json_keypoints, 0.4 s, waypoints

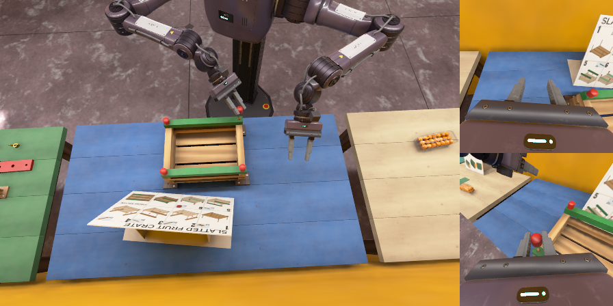R 467 150 206, 36 75 -56, 90 -44 0, 22. L 579 404 225, 78 24 -57, 29 -96 0, 46. Base. Camera 910 290 975, -32 -13 -94, -36 93 -1
{"right": {"points": [423.8, 60.6, 273.0, 448.4, 159.6, 206.3, 486.3, 141.1, 206.2]}, "left": {"points": [485.1, 375.2, 293.6, 588.7, 372.2, 224.8, 569.7, 435.0, 224.7]}, "base": [0.0, 0.0, 0.000]}

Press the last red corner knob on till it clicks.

{"right": {"points": [421.3, 58.7, 238.5, 456.4, 152.5, 171.7, 474.3, 143.8, 171.8]}, "left": {"points": [485.3, 375.0, 293.5, 588.8, 372.0, 224.7, 569.8, 434.9, 224.7]}, "base": [0.1, -0.1, 0.000]}
